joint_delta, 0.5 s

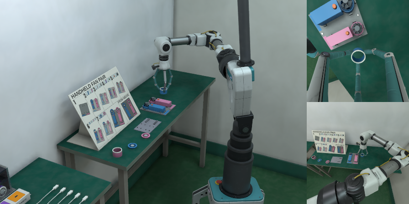R joints 75 91 -65 111 -89 92 -77, 409 -441 71, 0 0 -100, 11 -99 0, 41, tips 0 -25 198, 23 14 199, -24 15 199. Torso joints 244. Base. Camera 550 1823 1097, -3 -90 -44, -100 3 0

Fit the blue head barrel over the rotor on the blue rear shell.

R584281493432461596678485t500521494i472483489m529482489 T498 B500500500
